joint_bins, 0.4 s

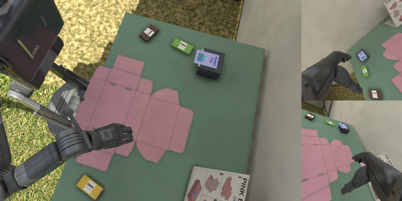R joints 38 51 -25 121 70 -84 2, 412 -207 275, 0 0 -100, 71 71 0, 96, tips 15 -12 123, 21 106 124, 4 106 125, -13 107 122, -28 104 102. L joints 58 68 -24 121 72 -99 38, 410 344 413, 0 -1 -100, -100 0 0, 96, tips 15 12 123, 21 -106 124, 4 -106 125, -13 -107 122, -28 -104 102. Torso joints 377. Base. Camera 571 -326 1153, -8 32 -94, 94 34 3

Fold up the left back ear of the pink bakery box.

124 132 132 128 131 131 125 255 128 128 128 128 128 128 128 128 128 128 128 128 128 128 128 133 124 126 131 126 123 132 255 128 128 128 128 128 128 128 128 128 128 128 128 128 128 128 128 135 152 139
